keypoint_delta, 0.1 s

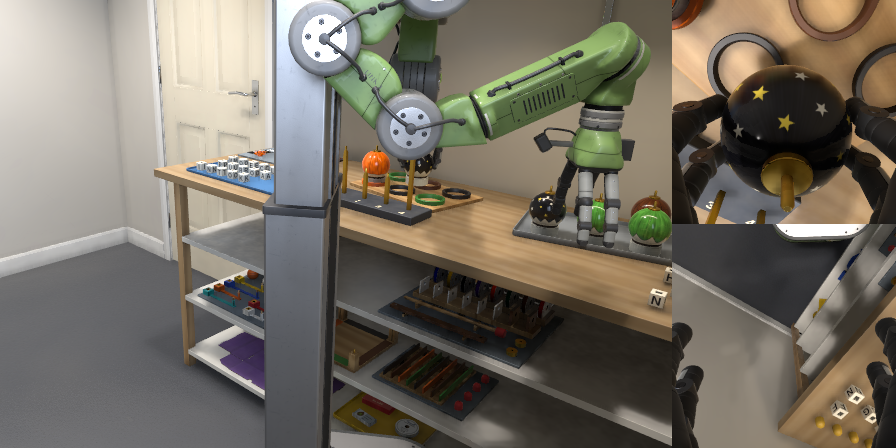R 400 271 834, 0 100 0, 12 0 99, 126, tips 18 -74 147, 18 74 147, -18 74 147, -18 -74 147. L 261 366 1644, 0 100 0, 100 0 -7, 81, tips 19 50 147, 18 -47 147, -18 -45 147, -18 48 147. Base. Camera 478, 1 33 94, 100 -4 0

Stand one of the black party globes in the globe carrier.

R500500500 L467504517484500500514500504t500492500i500517499m500516499r500480499 B500500500
